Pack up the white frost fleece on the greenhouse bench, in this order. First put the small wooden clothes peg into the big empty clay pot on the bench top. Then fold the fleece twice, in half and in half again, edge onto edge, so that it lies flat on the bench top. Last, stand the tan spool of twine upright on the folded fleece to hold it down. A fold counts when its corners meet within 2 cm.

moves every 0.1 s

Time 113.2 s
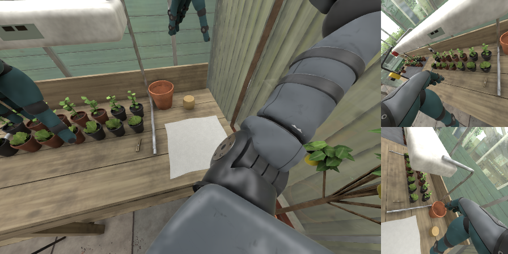C550 R499528360500600500415500552096t515488623i521606624m504606625r487607622l472604602e562510309 L440541287500600500586500448096t515512623i521394624m504394625r487393622l472396602e432503213

R501499498 L500500498
Rm500498500
Ri498500500m500481499r500489501l500498501
R500500498i496500500m500456485r500458494l502476507
Ri495500500m502444462r502436467l506446496 L501499498
Ri496500500m502457456r503447447l507438468
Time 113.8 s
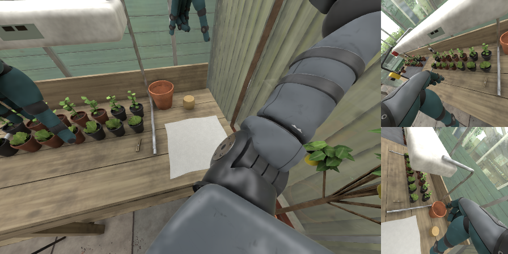C550 R499528360500600500415500552077t515488623i517605624m505554601r488552605l475565607e562510309 L440541287500600500586500448096t515512623i521394624m504394625r487393622l472396602e432503213

Rm502480467r502475452l504460454
Rl502486464
Rm500498493r500500493
Ri500497501m500500495r500500497l501501493
R499503497t500506501i500489501
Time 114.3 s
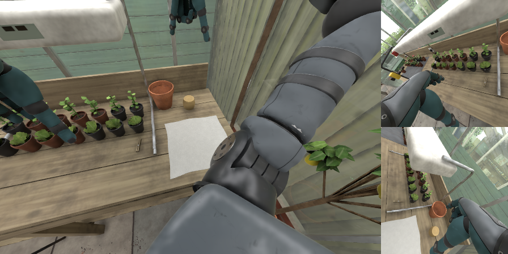C550 R499528360500600500415500552071t515488623i515604624m506543575r490540567l479539561e562510309 L440541287500600500586500448096t515512623i521394624m504394625r487393622l472396602e432503213

R498509494500499500500t500511502i500484500
R497519491500498500500t500512501i500486496
R495530488501496500500t500511500i500488489
R492540484500495500500t500510494i501488484e514519502
R490545482500494500500t500511487i501489487e513518500
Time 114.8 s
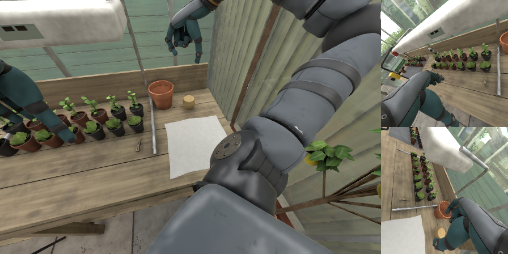C550 R496544355500600500411500546040t515506622i516579612m506544574r490540566l479539559e568516309 L440541287500600500586500448096t515512623i521394624m504394625r487393622l472396602e432503213

R490547481500494500500t501512483i501490493e511517500
R490548481500494500500t501510487i501492498e509515501
R489548481500494500500t501511493i500496500e506510501
R487546481500494501500t499502499i500497499e502508503
R484544481500493501500t500509497i501490496m500500498r500500498l500500498
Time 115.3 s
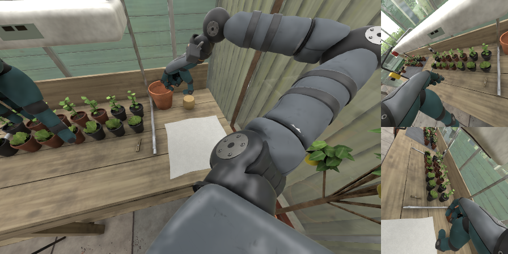C550 R489571345500600500406500535022t516520607i517570608m506544574r490540566l479539559e572523309 L440541287500600500586500448096t515512623i521394624m504394625r487393622l472396602e432503213

R479542482501491500500t500503499i500499500m501500500r500500501l500499500
R474540482501490500500m500500501r500500501
R469538482500489500500i499503501l500500501
R467537483500489500500t501501500i500502500
R466536484501489500500i500501500
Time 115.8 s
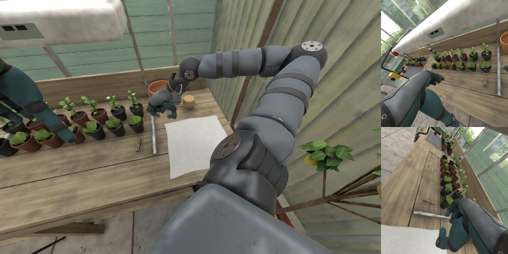C550 R473593336500600500401500515017t517524606i517569607m506543575r490540566l478539559e563532322 L440541287500600500586500448096t515512623i521394624m504394625r487393622l472396602e432503213

R464533484502489500500t500501500
R463531486502490501500
R461531487503490501500e461571514
R459530487504490500500
R461529488504492500500 L500500498
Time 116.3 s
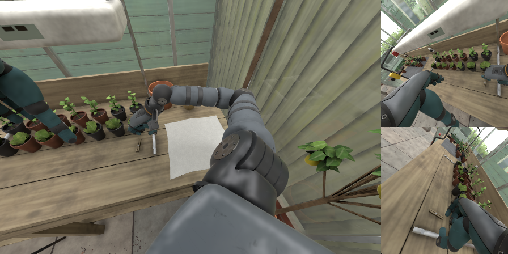C550 R451611329500600505400500496017t517525606i517570608m506543575r490540566l478539559e543567333 L440541286500600500586500448096t515512623i521394624m504394625r487393622l472396602e432503213

R466529492503493501500
R473528498502495501500
R480526502
R488520504
R493513503
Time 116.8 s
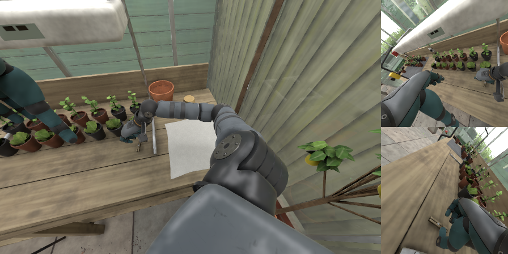C550 R439625330500600507400500491017t517525606i517570608m506544575r490540566l478539559e530581331 L441541287500600500586500448096t515512623i521394624m504394625r487393622l472396602e432502213

R497507501
R499502499
hold
R500499499500499500500
hold
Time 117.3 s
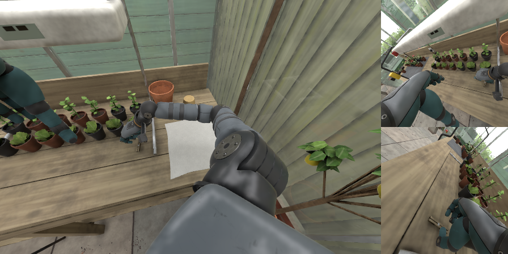C550 R438626331499600507401500490017t517525606i517570608m506544575r490540566l478539559e529582330 L441541287500600500586500448096t515512623i521394624m504394625r487393622l472396602e432502213

R501499498
hold
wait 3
R501498498
hold
hold
